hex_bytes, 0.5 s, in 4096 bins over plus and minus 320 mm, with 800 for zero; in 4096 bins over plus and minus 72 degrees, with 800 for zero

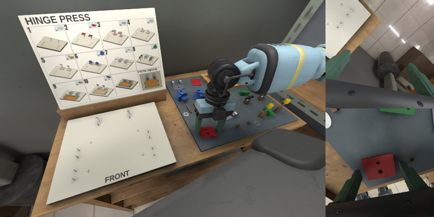R 169 386 246, 3 97 -23, 99 0 13, 73. L -394 178 38, 0 100 -1, -65 0 -76, 110. Base. Head -25 48. Camera 420, 0 74 67, 100 0 0

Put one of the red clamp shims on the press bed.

80B7FF82C800800800567800800800800800800000800800800800800
